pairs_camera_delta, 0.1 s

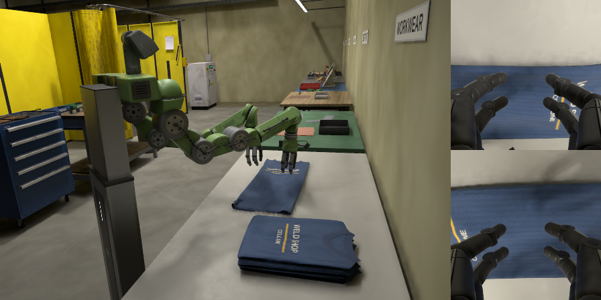R 303 87 1627, -1 95 31, -36 29 -89, 50, tips 18 -33 147, 18 33 147, -18 33 147, -18 -33 147. L 154 57 1745, 13 95 27, 36 -30 88, 50, tips 19 33 146, 18 -33 146, -18 -33 146, -18 33 146. Base. Camera 1448, -5 -96 -28

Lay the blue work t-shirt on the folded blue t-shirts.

R: position x=+3 y=+2 z=+8 rotation rx=+0.2 ry=-1.3 rz=+0.7 grip=+1 thumb thumb_x=+0 thumb_y=+0 thumb_z=+0 index index_x=+0 index_y=+0 index_z=+0 middle middle_x=+0 middle_y=+0 middle_z=+0 ring ring_x=+0 ring_y=+0 ring_z=+0 | L: position x=+17 y=+11 z=-23 rotation rx=-1.1 ry=-1.3 rz=-0.6 grip=+1 thumb thumb_x=+0 thumb_y=+0 thumb_z=+0 index index_x=+0 index_y=+0 index_z=+0 middle middle_x=+0 middle_y=+0 middle_z=+0 ring ring_x=+0 ring_y=+0 ring_z=+0 | base forward=+0 left=+0 turn_left=+0.0
